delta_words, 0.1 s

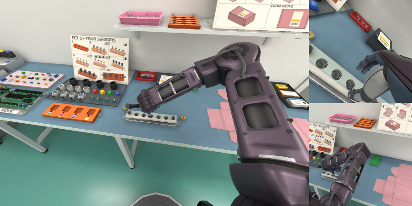R -20 457 379, -1 100 2, 16 -2 99, 42, tips 12 11 105, 20 66 105, 5 66 105, -8 36 47, -18 35 42. Base. Head -12 46. Camera 524, 0 72 69, 100 0 0

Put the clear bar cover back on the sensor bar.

R down 7 tipright 1 close 15t503530493i498482497m499487497r500500500l500500500 B500500500
